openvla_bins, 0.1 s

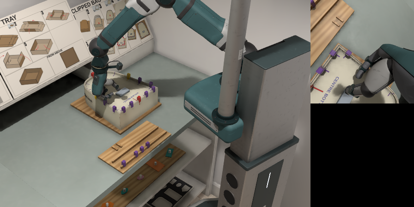R -184 -32 1775, 42 40 81, -61 79 -7, 16, tips 21 8 124, 20 38 112, 5 40 64. Base. Camera 1979, 1 -80 -60

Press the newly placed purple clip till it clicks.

130 130 130 128 128 128 43 128 128 128 128 128 128 128 128 128 128 128 128
